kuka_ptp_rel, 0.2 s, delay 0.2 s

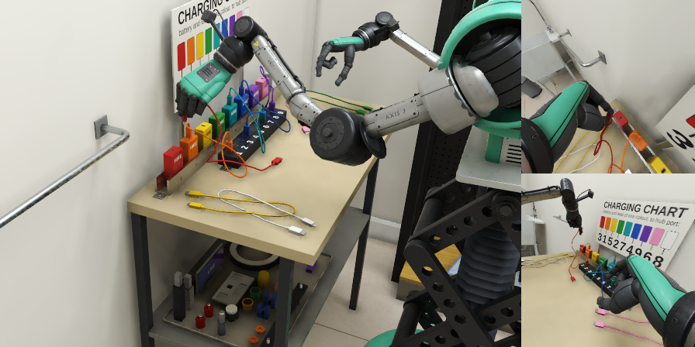R joints 7 29 22 96 91 -82 -37, 456 -303 162, 7 62 -78, 79 45 42, 27, tips 15 18 125, 15 76 126, 7 44 74, -10 40 66, -22 39 59. L joints 53 3 -35 73 -13 -100 105, 648 120 187, 40 -12 -91, -28 -96 1, 0, tips 5 -38 124, 17 -51 125, 7 -45 63, -10 -43 56, -22 -42 51. Torso joints 309. Base. Camera 17 1188 744, 33 -80 -50, -91 -40 4

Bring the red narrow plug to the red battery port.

R: PTP_REL {A1 0.01, A2 0.02, A3 0.03, A4 0.07, A5 0.02, A6 -0.02, A7 0.07}
R: GRIP(26.9)
L: PTP_REL {A1 1.75, A2 -1.85, A3 -0.61, A4 -4.46, A5 -2.59, A6 -0.37, A7 7.95}
